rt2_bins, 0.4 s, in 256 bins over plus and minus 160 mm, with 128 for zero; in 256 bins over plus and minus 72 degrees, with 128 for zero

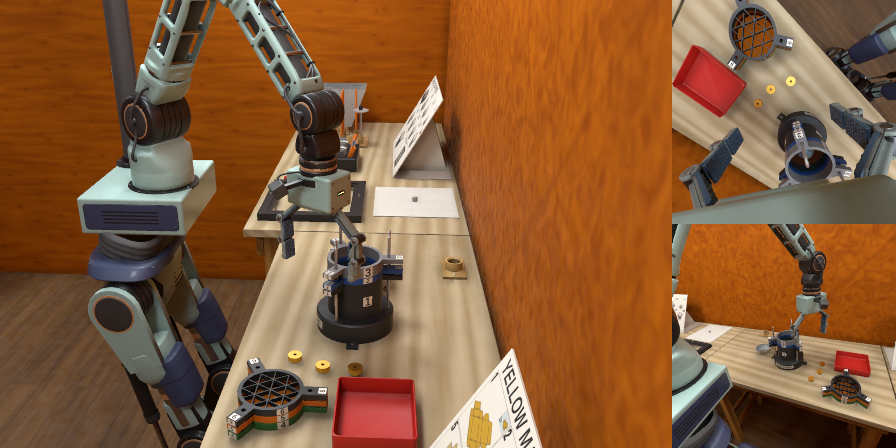R 395 -272 188, 0 0 -100, -83 56 0, 138. Base. Camera 505 -1315 718, -7 92 -39, 100 7 -1

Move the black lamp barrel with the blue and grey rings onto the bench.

0 155 187 157 128 128 128 0 128 128 128
